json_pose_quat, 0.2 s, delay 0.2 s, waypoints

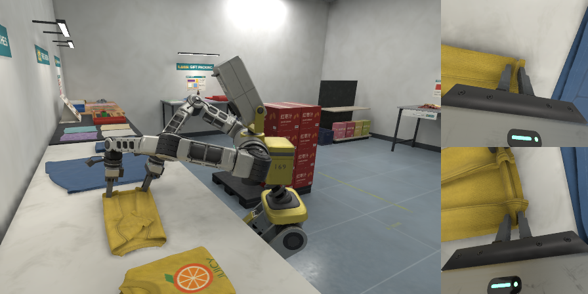R 496 38 820, 39 17 -90, 41 -91 1, 16. L 626 96 819, 18 8 -98, 41 -91 0, 16. Base. Camera 170 1057 1295, 0 -96 -27, -100 -1 1
{"right": {"position": [0.496, 0.038, 0.820], "rotation": [0.042, -0.955, -0.203, -0.214], "gripper": 0.016}, "left": {"position": [0.626, 0.096, 0.819], "rotation": [0.021, -0.973, -0.209, -0.098], "gripper": 0.016}, "base": [0.000, 0.000, 0.000]}

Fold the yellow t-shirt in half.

{"right": {"position": [0.495, 0.041, 0.817], "rotation": [0.044, -0.954, -0.208, -0.209], "gripper": 0.010}, "left": {"position": [0.625, 0.098, 0.817], "rotation": [0.021, -0.973, -0.210, -0.093], "gripper": 0.010}, "base": [0.001, 0.000, 0.000]}
